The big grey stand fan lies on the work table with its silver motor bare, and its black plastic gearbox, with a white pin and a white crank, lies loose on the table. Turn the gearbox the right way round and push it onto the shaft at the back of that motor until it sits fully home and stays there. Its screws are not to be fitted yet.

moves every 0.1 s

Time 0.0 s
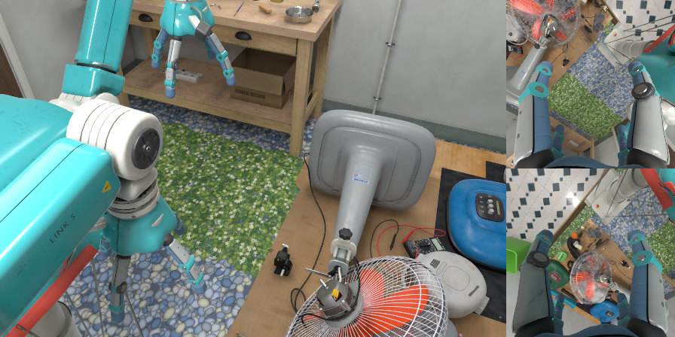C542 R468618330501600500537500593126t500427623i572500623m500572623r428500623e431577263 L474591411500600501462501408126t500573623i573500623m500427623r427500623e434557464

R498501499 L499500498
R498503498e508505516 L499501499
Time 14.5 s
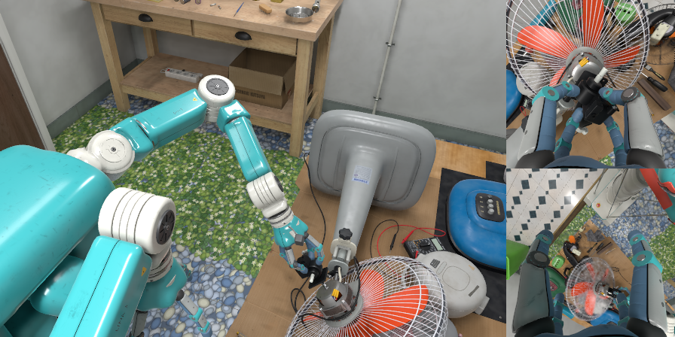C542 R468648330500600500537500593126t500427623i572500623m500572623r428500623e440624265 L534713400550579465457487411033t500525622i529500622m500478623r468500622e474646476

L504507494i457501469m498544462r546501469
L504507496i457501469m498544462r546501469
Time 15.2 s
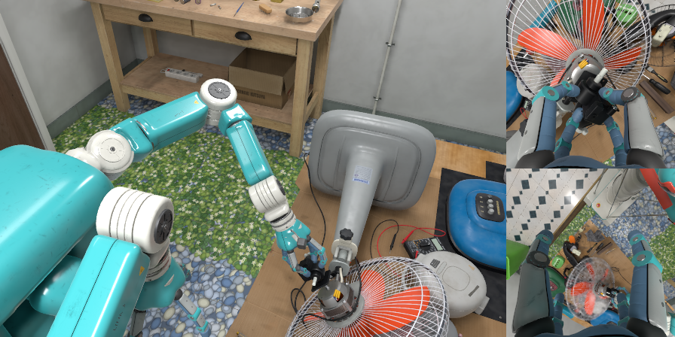C542 R467648330501600500537500593126t500427623i572500623m500572623r428500623e440624265 L536714399551579464457487411033t500525622i529500622m500478623r468500622e475648475

L501505498i458501470m498544463r546501469
L500503499i458501470m498544463r546501469
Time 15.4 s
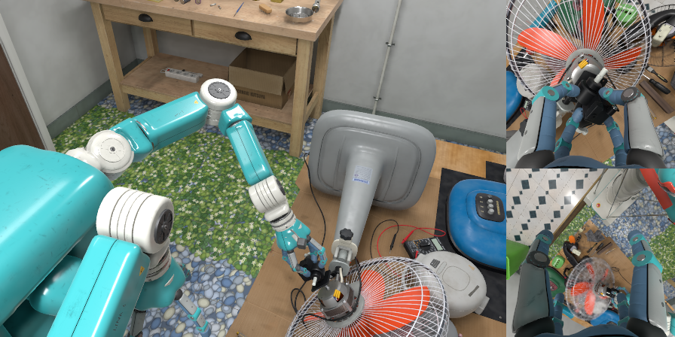C542 R467648330501600500537500593126t500427623i572500623m500572623r428500623e440625265 L536714399551579464457487411033t500525622i529500622m500478623r468500622e475648475

L499501500i458501470m498544463r546501469
L498499501i458501470m498544463r546501469
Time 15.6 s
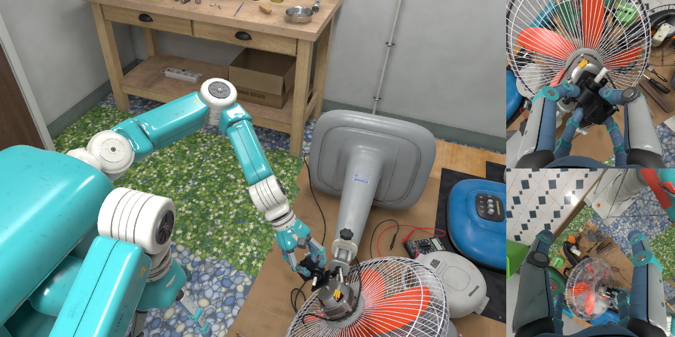C542 R468648330500600500537500593126t500427623i572500623m500572623r428500623e440625265 L536714399550579464457487411033t500525622i529500622m500478623r468500622e475648475

L497498501i458501470m497544463r546501469
L497497500i458501470m497544463r546501469
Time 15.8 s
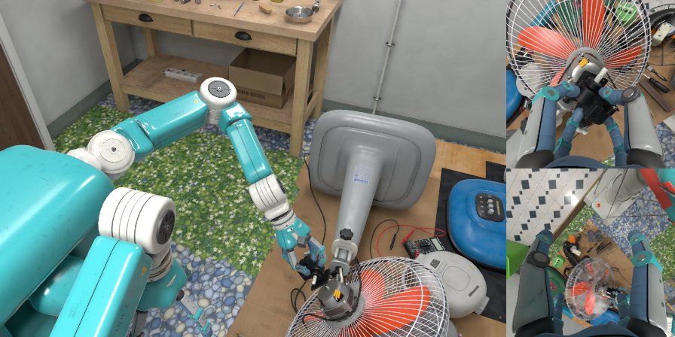C542 R468648330500600500537500593126t500427623i572500623m500572623r428500623e440625265 L535713399550579465457487410033t500525622i529500622m500478623r468500622e475648475

Li458501471m497544463r546501469
Li458501471m497544463r546501469
